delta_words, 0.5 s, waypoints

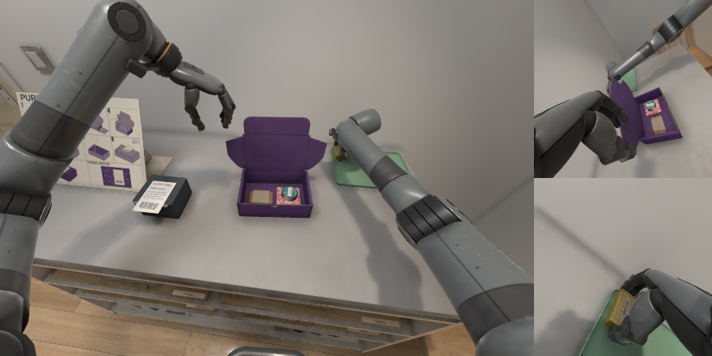R 295 514 655, 1 100 0, 14 0 99, 67, tips 16 12 124, 28 95 125, 6 95 124, -17 93 121. L -130 256 441, 0 100 0, -95 0 -32, 40, tips 17 -18 124, 26 -74 125, 6 -75 125, -15 -75 121. Base. Camera 1386, 0 71 70, 100 0 0

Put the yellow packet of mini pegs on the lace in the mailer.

R left 9 up 52 near 39 tipaway 1 ccw 1 tipleft 1 close 17t502517498i499490501m500492500r500498500 L right 0 close 1t500500500i500500500m500500500r500500500 B500500500
